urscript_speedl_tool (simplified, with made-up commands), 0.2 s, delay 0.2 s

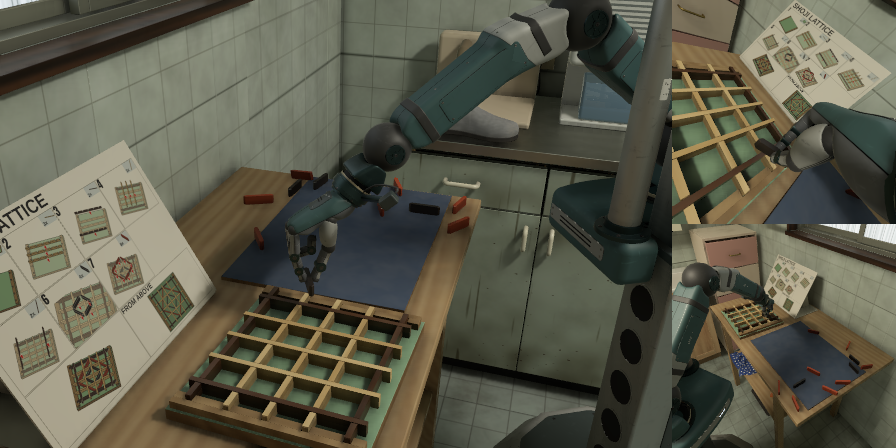R -36 573 953, -5 99 -16, -99 -6 -11, 0, tips 15 38 125, 16 56 126, 6 45 63. Base. Camera 662, 1 45 89, 100 -1 0

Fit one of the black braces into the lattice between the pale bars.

speedl(in_tool([0.063, 0.010, 0.011, -0.03, 0.00, -0.06]), a=5)
rq_move(255)
set_thumb([0.000, 0.000, 0.000])
set_index([0.000, 0.000, 0.000])
set_middle([0.000, 0.000, 0.000])
set_base([0.000, 0.000, 0.00])
